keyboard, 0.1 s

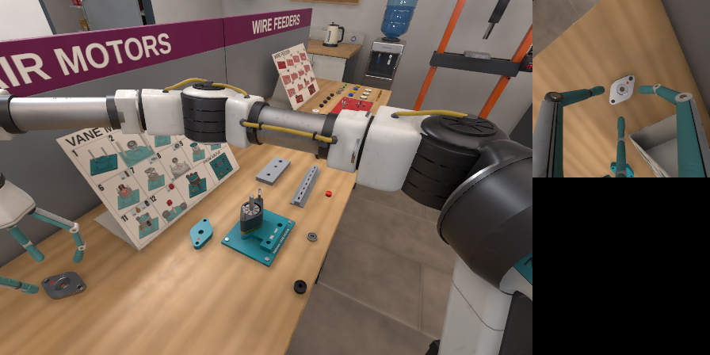R -414 455 282, 1 100 0, 2 0 100, 73, tips 0 -43 199, 37 22 199, -38 21 199. Base. Camera 1377, 2 61 79, 100 -4 0

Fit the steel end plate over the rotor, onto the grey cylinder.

> f5
